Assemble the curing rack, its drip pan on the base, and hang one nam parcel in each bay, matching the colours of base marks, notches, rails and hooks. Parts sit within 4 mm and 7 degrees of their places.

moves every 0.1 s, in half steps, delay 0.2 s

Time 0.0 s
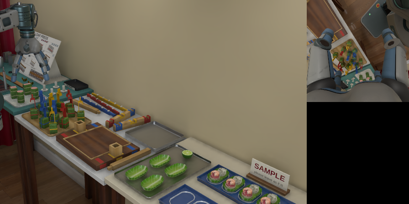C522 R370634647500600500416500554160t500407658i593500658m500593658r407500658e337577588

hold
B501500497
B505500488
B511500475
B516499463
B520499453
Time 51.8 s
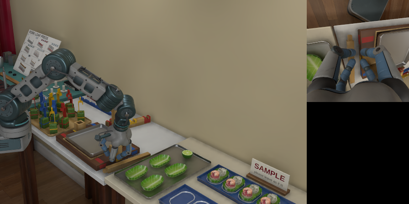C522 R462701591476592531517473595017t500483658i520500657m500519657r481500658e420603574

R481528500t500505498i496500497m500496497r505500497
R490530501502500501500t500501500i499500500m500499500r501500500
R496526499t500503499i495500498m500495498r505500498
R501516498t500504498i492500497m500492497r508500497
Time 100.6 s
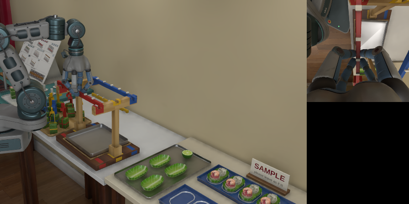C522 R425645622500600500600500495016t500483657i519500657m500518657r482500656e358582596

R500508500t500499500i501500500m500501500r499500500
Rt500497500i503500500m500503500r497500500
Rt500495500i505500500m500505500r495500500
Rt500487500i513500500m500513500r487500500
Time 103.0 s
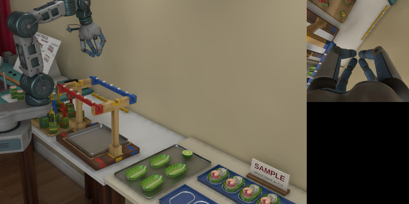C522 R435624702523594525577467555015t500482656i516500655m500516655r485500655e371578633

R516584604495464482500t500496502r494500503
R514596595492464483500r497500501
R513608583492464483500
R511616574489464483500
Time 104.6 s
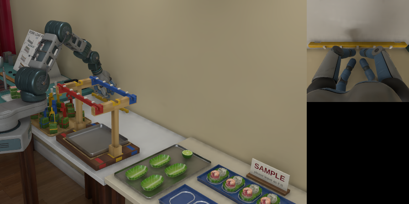C522 R442701759532590530498469595022t500479658i520500658m500520658r479500657e392597691

R500522500
R500544500
R500554500
R498548499
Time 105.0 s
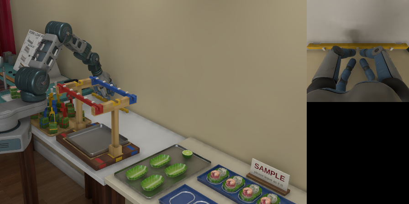C522 R442705759532590530498469595022t500479658i520500658m500520658r479500657e393600693

R497528498
R495508497
R489502491
R485502486
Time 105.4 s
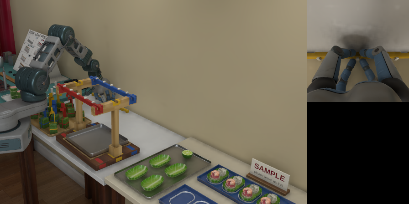C522 R441711759532590530498469595022t500480657i520500658m500520658r479500657e395603695

R480502482
R477502480i501500500
R479502481
R482502483
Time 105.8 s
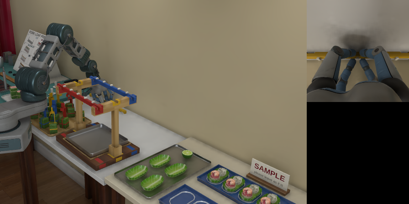C522 R438712756532590531498468595021t500480657i520500657m500521658r479500657e393600693

R490500489
Rt500498500
hold
hold
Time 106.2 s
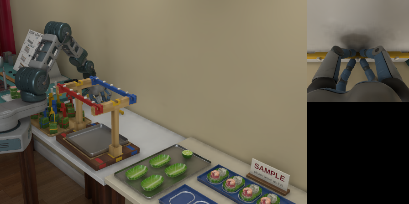C522 R435711754532590531498468595021t500480657i520500657m500521658r479500657e392599692

R502502501493500507500t500493500i506500500m500506499r495500500
R503502502486500515500t500493501m500507499r494500500
R504504505480500523500t500493501r494500500
R504504505478498526500t500494501i504500501m500502500r498500500
R506504506475498527500t500495501i503500501
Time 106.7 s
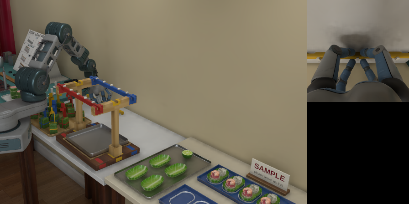C522 R436712754525594524500475597031t500475657i524500657m500525657r475500657e394601694

R507504504475498527500t500497500i501500500m500501500r502500499
R504502505479500525500t500505498i494500497m500495498r507500497
R505500503484500521500t500511496i486500494m500488495r513500494
R502500501491500511500t500514495i482500492m500483493r517500492
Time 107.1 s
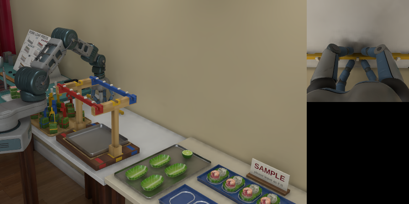C522 R436713754507600506502494600037t500471657i526500657m500527657r474500657e400611698

Rt500500502i505500502m500500502r500500502
R500502500t500495502i504500502m500504502r496500502
Rt500499500i496500499m500497499r502500499
Rt500506496i487500494m500489494r511500494
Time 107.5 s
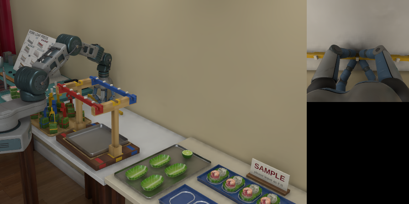C522 R436712754500600500502500600022t500478656i520500655m500520655r481500655e402615700

Rt500511496i484500493m500485493r515500493
Rt500508497r512500495
Rt500504499i492500496m500493497r507500497
R500496500t500498501i501500500m500501501r498500501
